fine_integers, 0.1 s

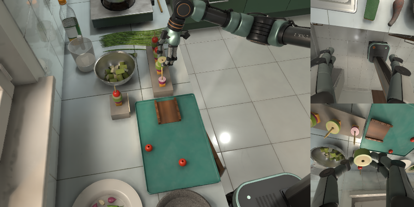R 556 -578 239, 35 14 -93, -25 97 5, 35, tips 0 -26 145, 12 26 146, -12 25 146. L 411 361 278, 0 0 -100, 0 -100 0, 126, tips 0 75 145, 12 -74 147, -12 -74 147. Base. Camera 734 153 1014, -10 -56 -82, -97 23 -3
55628,-57800,23940,-3284,27427,1384,3496,0,-2621,14528,1151,2639,14626,-1152,2530,14629,41106,36091,27825,-31414,3,26,12610,0,7515,14544,1151,-7408,14653,-1152,-7408,14653,0,0,0

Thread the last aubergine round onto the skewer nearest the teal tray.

55315,-59864,23926,-3144,27470,1357,2040,0,-1753,14273,1151,1869,14445,-1152,1940,14476,41118,36109,27815,-31424,4,34,12610,0,7516,14543,1152,-7410,14652,-1152,-7410,14652,5,7,3
